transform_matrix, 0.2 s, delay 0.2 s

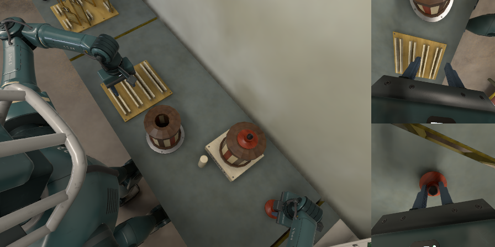R 548 -393 24, 0 0 -100, -84 -54 0, 29. L 321 299 202, 0 0 -100, -100 0 0, 61. Base. Camera 256 -169 871, 24 30 -93, 81 -58 2
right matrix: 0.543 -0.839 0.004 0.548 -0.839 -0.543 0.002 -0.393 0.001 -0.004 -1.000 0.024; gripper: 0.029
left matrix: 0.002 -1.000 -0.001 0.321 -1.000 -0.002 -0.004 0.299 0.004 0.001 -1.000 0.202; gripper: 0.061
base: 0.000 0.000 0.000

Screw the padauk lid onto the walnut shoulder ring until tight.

right matrix: 0.543 -0.840 0.005 0.548 -0.840 -0.543 0.001 -0.393 0.002 -0.004 -1.000 0.024; gripper: 0.000
left matrix: -0.008 -1.000 -0.001 0.322 -1.000 0.008 -0.004 0.398 0.004 0.001 -1.000 0.200
